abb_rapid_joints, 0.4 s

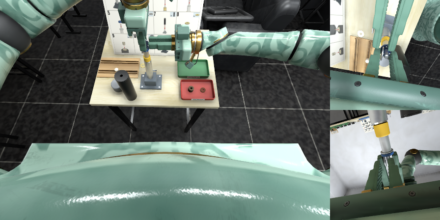R joints 82 33 -101 89 6 41 44, 493 41 998, 0 100 -1, -100 0 1, 14. L joints 87 20 -72 94 129 -133 29, 487 70 1000, 0 1 -100, -100 1 0, 19. Torso joints 312. Base. Head 0 69. Camera 132 0 1322, 36 0 -93, 0 -100 0
T_ROB_R: MoveAbsJ [81.5,32.6,-101.3,89.0,5.5,40.6,44.0], vmax, fine, tool0;
T_ROB_R: g_MoveTo 13.6;
T_ROB_L: MoveAbsJ [86.7,20.4,-71.8,94.4,128.9,-132.8,29.1], vmax, fine, tool0;
T_ROB_L: g_MoveTo 18.7;
Set_torso [312.1];
Set_base [0.0,0.0,0.0];
Set_head [0.0,68.7];

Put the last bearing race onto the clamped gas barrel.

T_ROB_R: MoveAbsJ [81.3,31.9,-101.1,88.8,5.7,40.0,44.1], vmax, fine, tool0;
T_ROB_L: MoveAbsJ [86.6,21.1,-71.7,94.8,129.0,-132.8,28.7], vmax, fine, tool0;
Set_base [-0.2,0.2,0.0];
